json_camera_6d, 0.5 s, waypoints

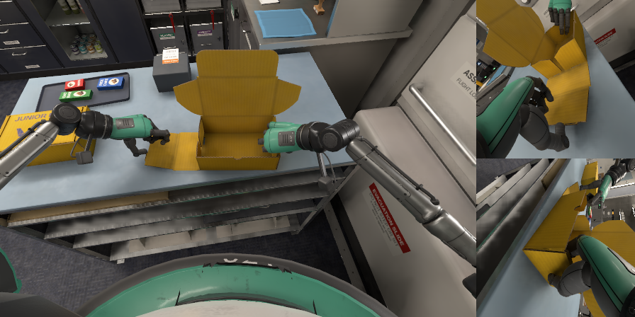R 102 -39 646, 3 -5 100, -100 3 3, 4, tips 14 36 123, 23 55 124, 5 55 123, -10 43 54, -22 42 51. L -237 -29 655, 20 45 87, -91 42 -1, 27, tips 17 -17 107, 16 -74 108, 6 -44 74, -10 -40 66, -21 -39 60. Base. Head 4 56. Camera 557, 0 -54 -84
{"right": {"position": [0.102, -0.039, 0.646], "rotation": [0.030, 0.998, 0.054, -0.999, 0.029, 0.028], "gripper": 0.004, "thumb": [0.014, 0.036, 0.123], "index": [0.023, 0.055, 0.124], "middle": [0.005, 0.055, 0.123], "ring": [-0.010, 0.043, 0.054], "little": [-0.022, 0.042, 0.051]}, "left": {"position": [-0.237, -0.029, 0.655], "rotation": [0.375, 0.788, -0.488, -0.906, 0.424, -0.013], "gripper": 0.027, "thumb": [0.017, -0.017, 0.107], "index": [0.016, -0.074, 0.108], "middle": [0.006, -0.044, 0.074], "ring": [-0.010, -0.040, 0.066], "little": [-0.021, -0.039, 0.060]}, "base": [0.000, 0.000, 0.000], "head": [0.067, 0.977]}

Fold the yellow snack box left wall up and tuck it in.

{"right": {"position": [0.103, -0.027, 0.661], "rotation": [0.034, 0.999, 0.035, -0.999, 0.033, 0.024], "gripper": 0.000, "thumb": [0.018, 0.063, 0.111], "index": [0.021, 0.046, 0.120], "middle": [0.005, 0.047, 0.119], "ring": [-0.010, 0.043, 0.056], "little": [-0.022, 0.042, 0.051]}, "left": {"position": [-0.190, -0.053, 0.619], "rotation": [0.382, 0.781, -0.494, -0.860, 0.497, 0.120], "gripper": 0.020, "thumb": [0.021, -0.024, 0.104], "index": [0.016, -0.074, 0.108], "middle": [0.006, -0.044, 0.075], "ring": [-0.010, -0.039, 0.066], "little": [-0.021, -0.039, 0.060]}, "base": [0.000, 0.000, 0.000], "head": [0.067, 0.977]}
